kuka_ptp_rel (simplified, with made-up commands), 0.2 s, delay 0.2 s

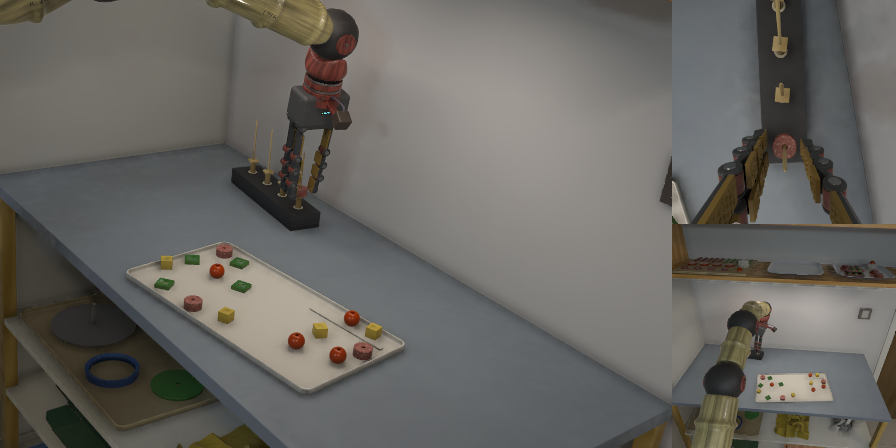R joints -13 56 6 49 10 67 -88, 814 225 80, -1 16 -99, 99 11 1, 36. Torso joints 29. Base. Camera 134 -1196 691, 43 81 -40, 90 -42 12

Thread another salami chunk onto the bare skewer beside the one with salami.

PTP_REL {A1 0.18, A2 -0.45, A3 -0.17, A4 0.08, A5 -0.03, A6 0.55, A7 -0.08}
